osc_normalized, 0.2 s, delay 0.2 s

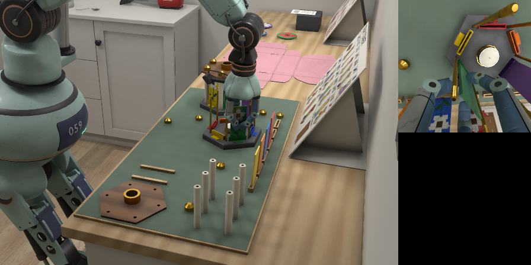R 516 72 75, -5 8 -100, 51 86 4, 2, tips 0 -8 147, 10 6 147, -7 3 147. Base. Camera 767 -1017 634, -28 84 -46, 95 32 0

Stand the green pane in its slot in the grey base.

[0.000, 0.000, 0.000, 0.000, 0.000, 0.000, 0.78, 0.000, -0.024, -0.001, 0.011, 0.004, -0.004, -0.016, 0.014, -0.006, 0.000, 0.000, 0.000]
